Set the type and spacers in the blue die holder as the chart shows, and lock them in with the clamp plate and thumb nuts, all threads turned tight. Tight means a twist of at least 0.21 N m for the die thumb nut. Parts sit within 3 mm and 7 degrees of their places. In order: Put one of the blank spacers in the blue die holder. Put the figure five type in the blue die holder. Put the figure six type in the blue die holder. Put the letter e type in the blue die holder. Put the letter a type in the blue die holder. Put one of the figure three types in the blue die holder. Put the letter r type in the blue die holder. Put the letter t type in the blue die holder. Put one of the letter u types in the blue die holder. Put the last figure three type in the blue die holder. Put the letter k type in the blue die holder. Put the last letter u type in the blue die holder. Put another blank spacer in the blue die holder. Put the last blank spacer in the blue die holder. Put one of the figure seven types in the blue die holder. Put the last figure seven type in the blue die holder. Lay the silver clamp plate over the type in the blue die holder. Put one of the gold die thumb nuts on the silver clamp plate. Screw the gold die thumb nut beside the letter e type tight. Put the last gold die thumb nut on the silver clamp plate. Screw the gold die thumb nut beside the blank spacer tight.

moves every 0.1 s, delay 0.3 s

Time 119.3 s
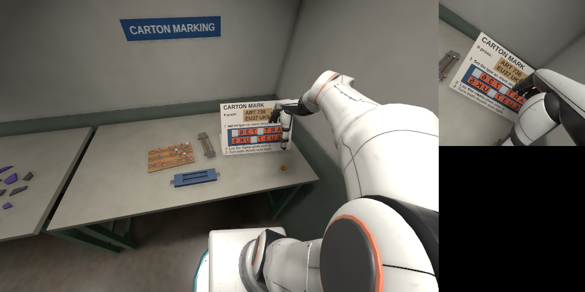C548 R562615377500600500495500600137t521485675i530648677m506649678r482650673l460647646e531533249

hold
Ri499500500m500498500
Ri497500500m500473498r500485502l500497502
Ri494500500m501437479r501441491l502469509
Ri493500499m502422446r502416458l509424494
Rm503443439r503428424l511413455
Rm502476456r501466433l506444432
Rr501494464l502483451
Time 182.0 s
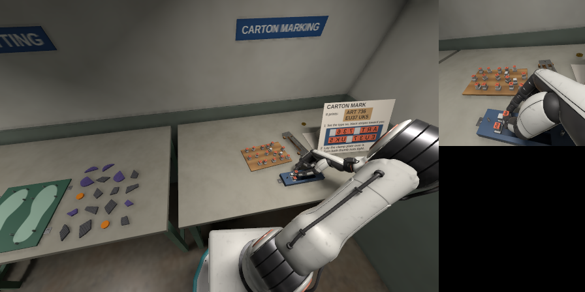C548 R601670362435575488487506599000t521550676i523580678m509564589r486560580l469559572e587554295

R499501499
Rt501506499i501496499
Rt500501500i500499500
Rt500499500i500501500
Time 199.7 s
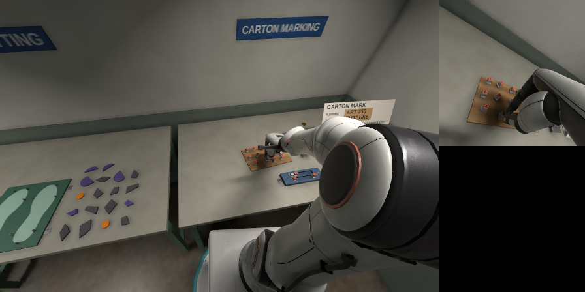C548 R562659376500600501508499600000t521557677i523574678m509562598r486558588l469557579e538531265

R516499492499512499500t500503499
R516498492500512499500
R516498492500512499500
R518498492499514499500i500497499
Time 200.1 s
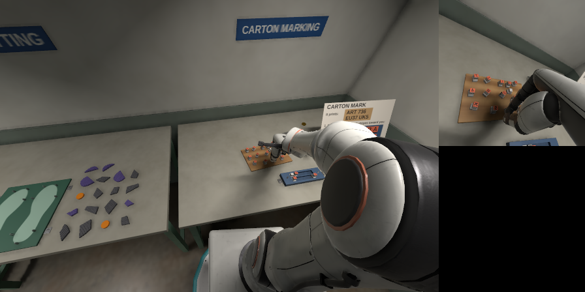C548 R569657373500600501530499595000t521557676i524574679m509562597r486559586l469557578e536531261

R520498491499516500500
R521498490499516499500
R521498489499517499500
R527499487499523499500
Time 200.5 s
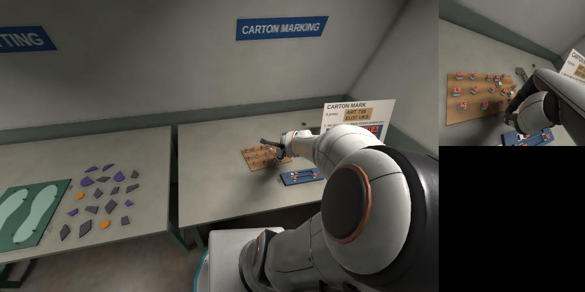C547 R574657371500600501546499589000t521557677i524574679m509562597r486559586l469557578e536531259

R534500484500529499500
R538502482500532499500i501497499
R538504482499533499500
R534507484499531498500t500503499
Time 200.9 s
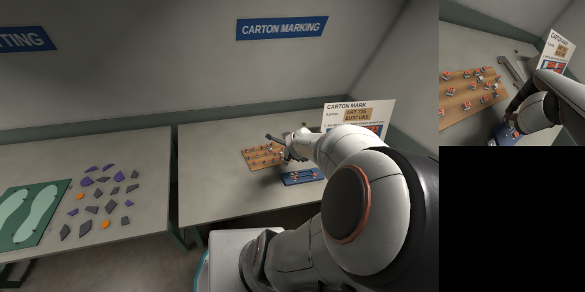C547 R584656366499600501569500572000t521557677i523574678m509562597r486559586l469557578e536531259

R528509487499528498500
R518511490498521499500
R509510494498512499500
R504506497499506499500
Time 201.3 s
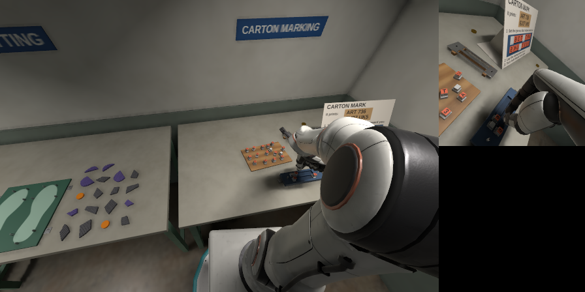C548 R600658359499600502595500532000t521557677i524574678m509562597r486559586l469557578e538531266

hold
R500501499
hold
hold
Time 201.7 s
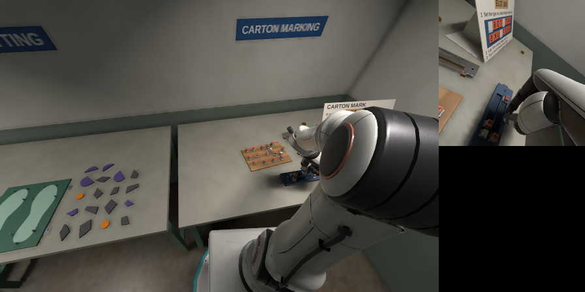C548 R606662356500600501599500511000t521557676i524574678m509562597r486559586l469557578e541532273

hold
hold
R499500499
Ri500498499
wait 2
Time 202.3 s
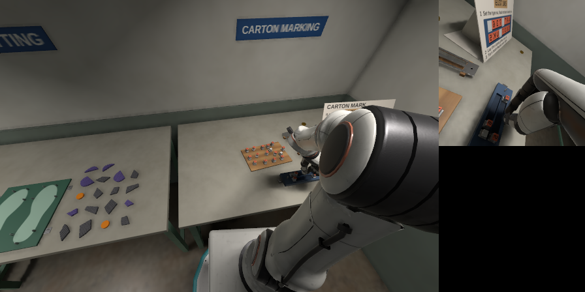C548 R606662356500600501599500510000t521557676i524574678m509562597r486559586l469557578e542532273

R498491504500499500500t500500499i500499500l501500500
R494484511t500490500i499510501m500500503r500499502l501500502
R486482524500498499500t500478501i499519501m500500507r500498505l500500502
R479487537500497499500t500476500i498525500m500500508r500497505l500499502
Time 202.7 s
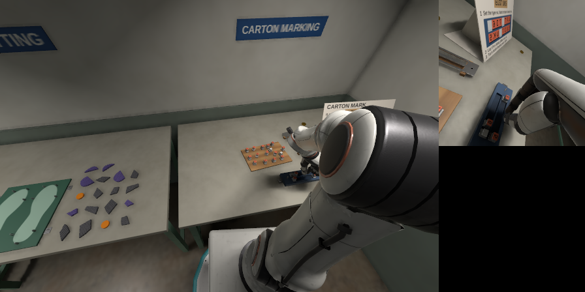C548 R605661356500600501599500511000t521557676i524575678m509562597r486559586l469557578e541532273

R474495546499496500500t500483500i498520500m500499505r500499504l500500502
R474504548500496501500i499510499m500500502r500500503l500500502
R476513545500496501500t500498500l501500502
R480519536500497500500l501500502
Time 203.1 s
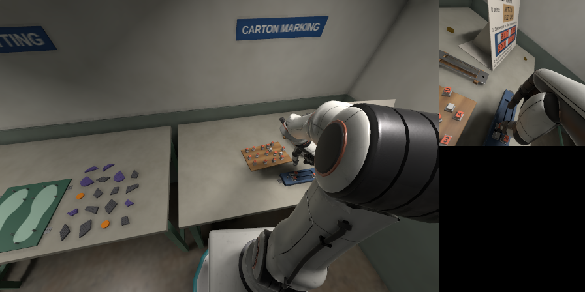C547 R598655368502600501599498514023t521535677i522596679m509562604r486556591l469556581e541532275

R487520523501498500500t500501500r500501501
R494517511l500499502
R499509503502499501500
R500503499
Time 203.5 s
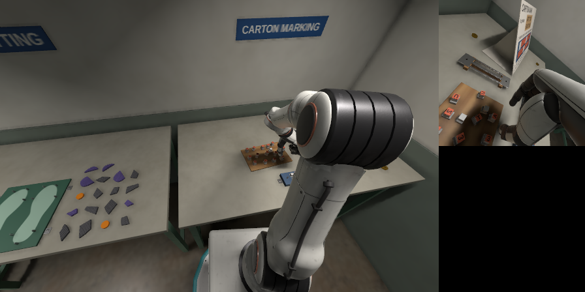C548 R588662386502600499598498519030t521531676i522602678m509562605r486556594l470556583e542536291

hold
hold
hold
hold
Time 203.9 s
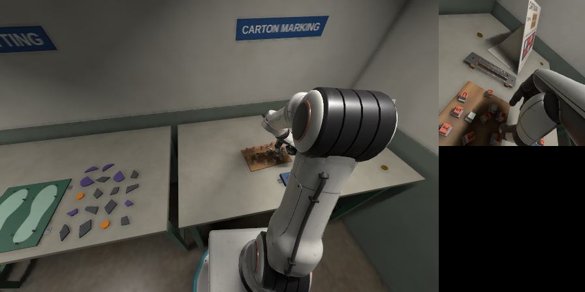C548 R587666388501600500598499520029t521532676i522602678m509562605r486557594l469555585e542538295

R502501503t500505500i499496500
R503502505500499500500t500510500i500491500
R503503503t500511500i500490500
R501502501t500501500i500499500r500500499l501500500
R500502500t500504499i500495499m500500497r500500497l501500498
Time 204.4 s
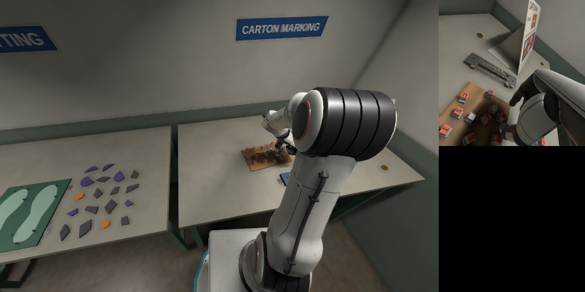C548 R588666389501600500598499520026t521534676i521600678m509562605r486557594l469555585e543538296

R500502499t500502500i500497500m499500500r499500500l501500500
R500505499t500503500i500497500m500500501r500500501
R500507499t500502501i500499501r500500501l500500501
R500508499t500501500i500498500m500500501
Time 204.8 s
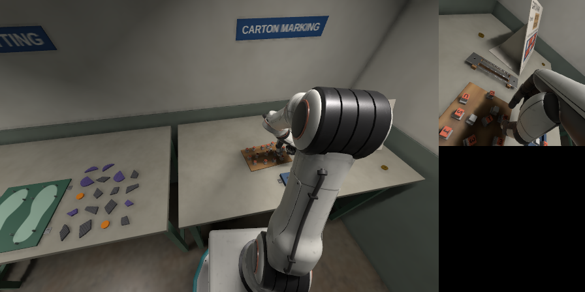C548 R588667390501600500598499521015t521542676i522593678m509562604r486557593l470555584e543539297

R500506499i500499500
R500505499
R500503499t500502500i500498500
Rt500503500i500496500
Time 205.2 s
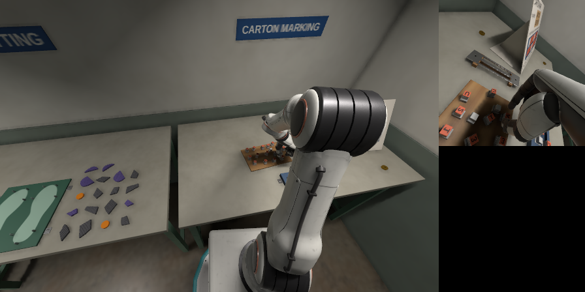C548 R588671389501600500598499521011t522544677i522590679m509562606r486557594l470555584e543540299

Rt500503500i500496500
Rt499503500i500496500
Rt499503500i500496500
Rt500503500i501496500
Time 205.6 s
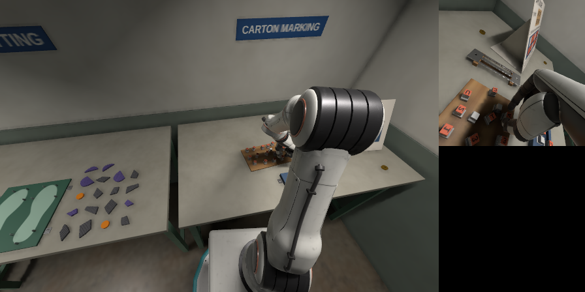C548 R588672389501600500598499521007t522546676i522588679m509562606r486557594l470555584e544540300

Rt500503500i500495500
Rt500504500i500495500
Rt500501500i500497499
Rt501505498i501494497m500500497r500500497l500501498
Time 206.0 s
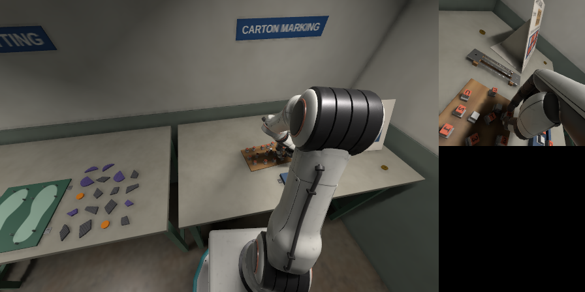C548 R588672389501600500598499521002t521549676i523583679m509562606r486557594l470555584e544540300

Rt501509497i502491496m500499495r500500496l501501496
Rt501510497r500500496
Rm500500495r500500496l501501496
R500494499i501491497m500500495r500500496l501501497
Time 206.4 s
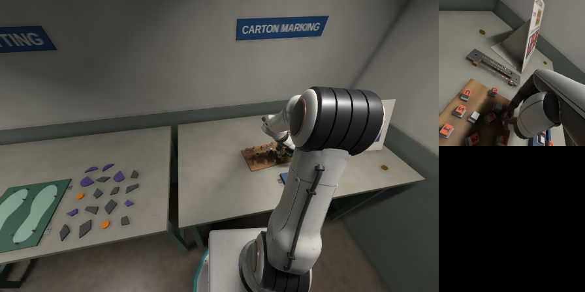C548 R588672389501600500598499521001t521550677i523581678m509562604r486557592l470556583e544540300

R500486499r500500496l501501497
R504475496m500500496r500501496l500501497
R511469491500501500500t501510497m500500496r500501496l500501497
R525471480500503500500
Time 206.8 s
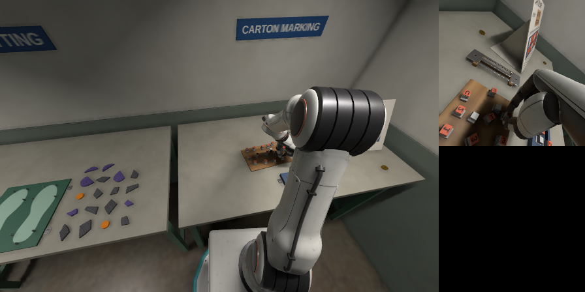C548 R588670389501600500598499521000t521550676i523580678m509562598r486557587l470557578e543540299

R538478470500504500500m500500496r499501496l500501497
R546488465500504501500
R547496465500504500500m500501496r499502498l500501498
R543504467500504500500
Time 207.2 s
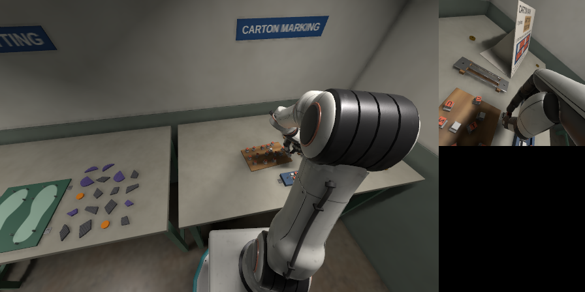C548 R596658384501600501598499518000t521550676i523581678m509562594r486558583l470558575e544536291

R537508471500504499500m500502498r500502499l500500499
R524512481
R513512491500502499500
R505508496
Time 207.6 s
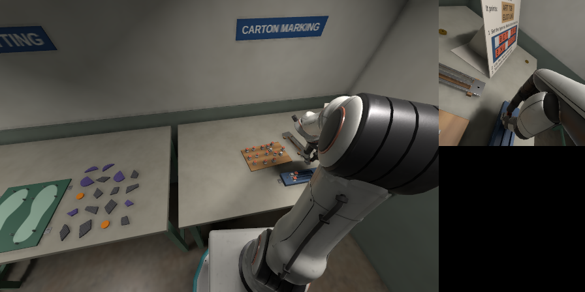C548 R616658369499600501599500513000t521550676i523581678m509563590r486560580l469559573e546534283

hold
hold
hold
R499501500499500499500
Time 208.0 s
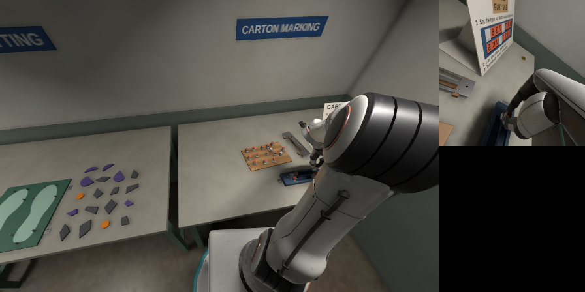C548 R621662365500600501599500510001t521550676i523581678m509564589r486560580l469559572e549535284

R499503500499499499500
R499505501500499499500
R499505501500499498500
R499505501
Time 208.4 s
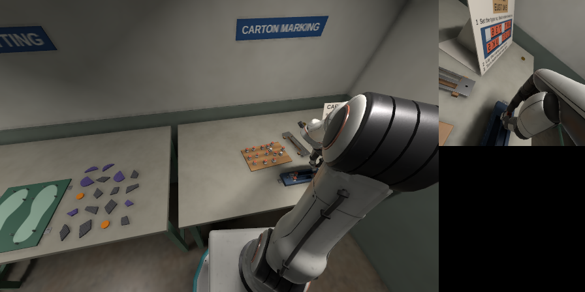C548 R621662366501600500599499510001t521550676i523581678m509564589r486560580l469559572e549535284

R499504500500499499500
R499505500
R499505500
R500505500
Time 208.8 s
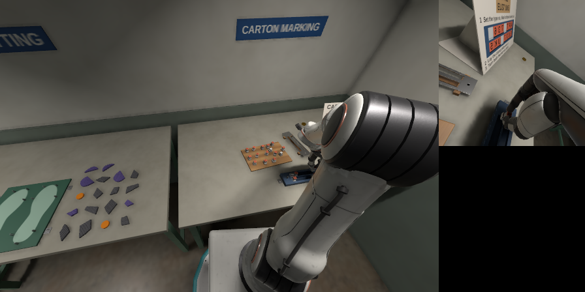C548 R621665366503600500599497512001t521550676i523581678m509564589r486560580l469559572e550536286

R500505499
R500505499
R500504499
R500503500
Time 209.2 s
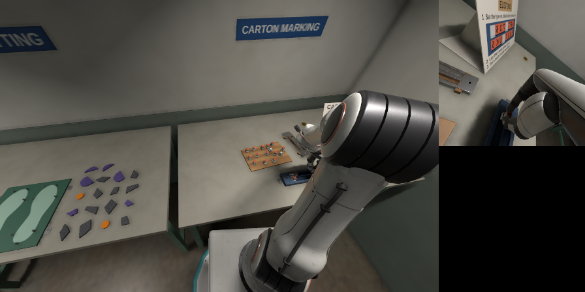C548 R621667366503600500599497512001t521550676i523581678m509564589r486560580l469559572e550536287

R500503499
R501504498
R501504498
R500503499
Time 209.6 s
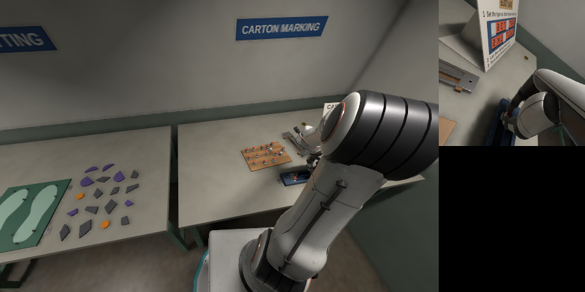C548 R621669366503600500599497512001t521550676i523581678m509564589r486560580l469559572e551537289

R499502500
R500502500
R502501500
R503500500
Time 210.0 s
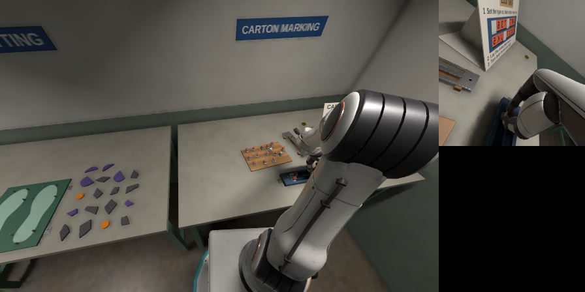C548 R621671366503600500599497512001t521550676i523581678m509564589r486560580l469559572e552537290

hold
R500500500i501492498r499501499
hold
Rt501507498i501494498
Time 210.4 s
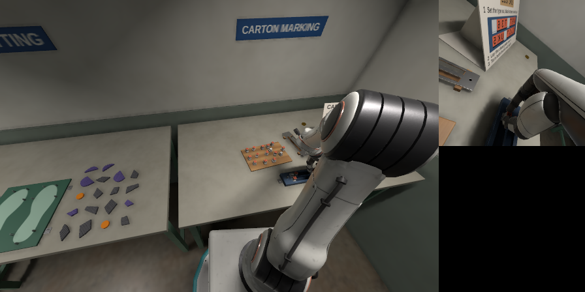C548 R622672366503600500599497512001t521550676i523580678m509564589r486560580l469559572e552537290

R500500499t500502499i500498499r501500500
Rt500499500i500500499
Rt500499500i500501500
Rt500498500i500502500
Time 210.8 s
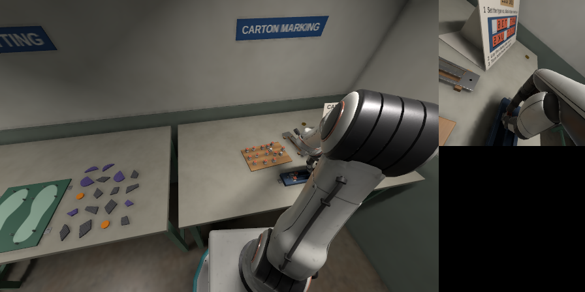C548 R622672366503600500599497512001t521550676i523581678m509564589r485561579l469559572e552537291

Ri500502500
hold
hold
Ri499502500m500498504r500498503l501498503
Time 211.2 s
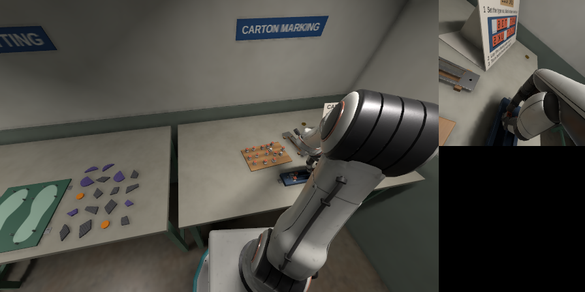C548 R622672366503600500599497512005t521548676i523582678m509564589r486561579l469559572e552537291

Ri499502500m500499505r499499505l500498505
Ri499502500m500498511r500496507l501497508
Rr500498509l501498507
Rm499501506l501499505
R499498500m499500503r499501505
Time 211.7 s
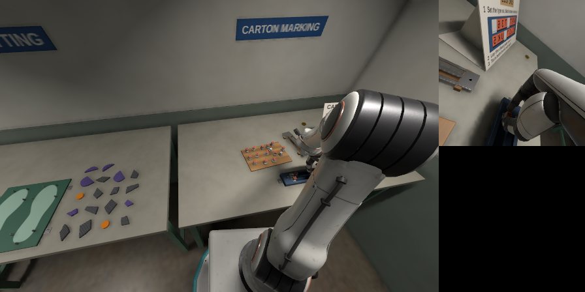C548 R622672366503600500599497512005t521547676i522585678m509563592r486559582l469558575e552537291

R499492500m500500503r499500503l500500503
R497485500t500496500i499504500m500500503
R486475505500499500500t500490500i499510500m500500503r500500502l501500502
R471469510500498500500t500486500i499514500
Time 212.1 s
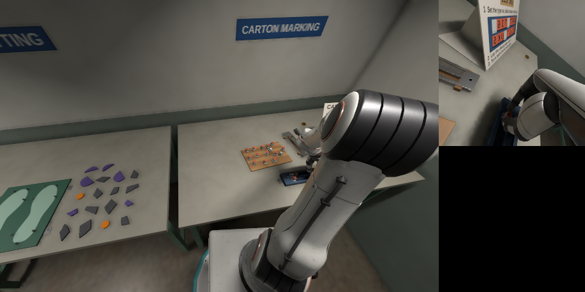C548 R622672366503600500599497512006t521547676i522586678m509562601r486557591l469556582e552537290

R456473516500498501500i500511500
R445483520500498501500m499500501
R440494523499497501500
R439501523499497502500m500500501
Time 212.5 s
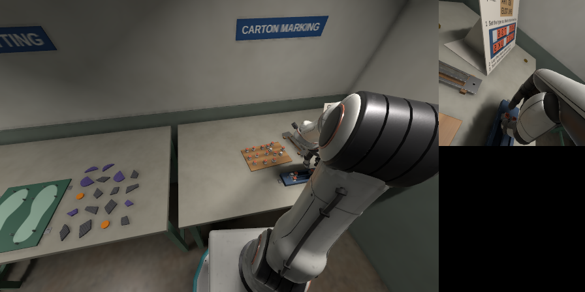C548 R615662369504600501599496514019t521539676i521594678m509562605r486557594l470556584e547535284

R444508521500497503500
R454513517
R468517512500498502500m500500499
R482516507
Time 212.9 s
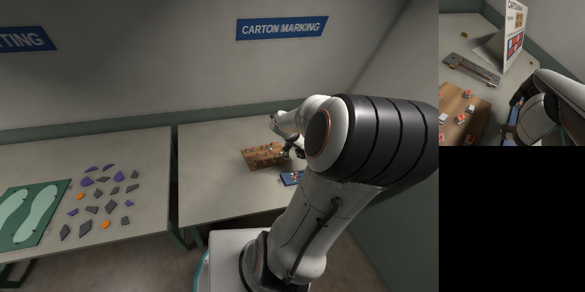C548 R590658378504600500599496517027t521533676i522600678m508562606r486557594l470556584e541534284

R493509502
R498502500
hold
hold
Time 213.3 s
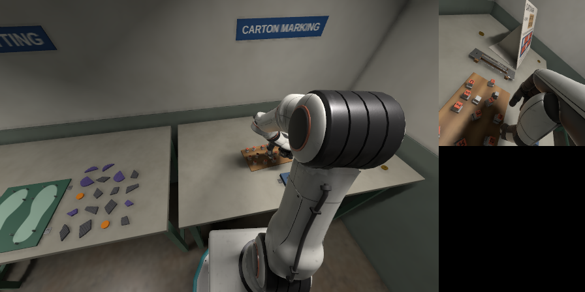C548 R576664383503600500598497519028t521533676i522600678m509562605r486557594l470556584e539536291

R502501502500500501500t500502500i499499500
R504503505t500507500i499493500
R503504504500500501500t501511500i500489500
R501504501t500510500i500489500
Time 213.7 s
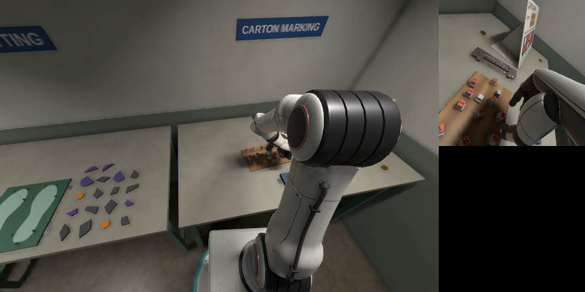C548 R575665383502600500598498519028t521533676i522600678m509562605r486557594l470556584e539536291

R500503499t500502500i500497500r500500499
R500503499i500499500r500499500
R500505499t500498500
R500507499t500502500i500495499m500500499r500500499l500500499
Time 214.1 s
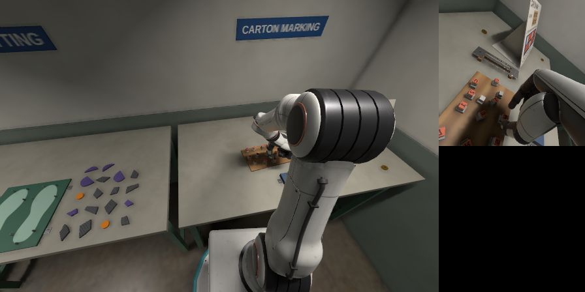C548 R576667385500600500598500519013t521542676i522591678m509562605r486557594l470556584e539537293

R500508499t501501500i500498500m500500501r500501500l500499500
R500507499i500499500m500500501l500500501
R500505499t501504499i501497499m499500499r500500499l500500499
R500503499t500503500i501498500m499500500r500499500l501500500
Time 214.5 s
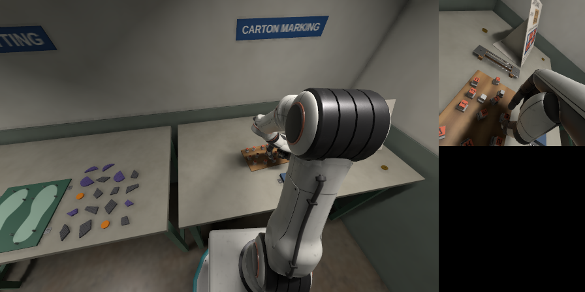C548 R576669385500600500598500519013t521542676i522589678m509562605r486557594l470556584e539538295

Ri500497501
Rt499502501i500499501r500500501
Rt499503500i500496500
Ri501494500
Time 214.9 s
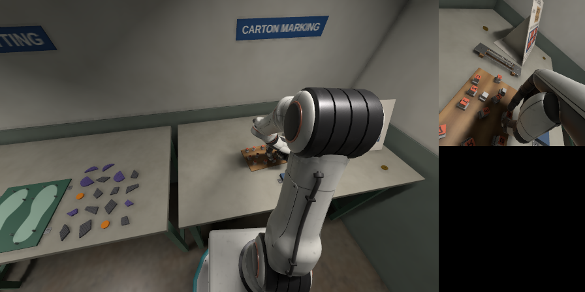C548 R576672385500600500598500519008t522545676i523586677m508562605r486557593l470555584e539538296

Rt500504500
Ri500495500m501500500
Rt500499500i499498499
Rt501502499i500495498m501500499r500500499
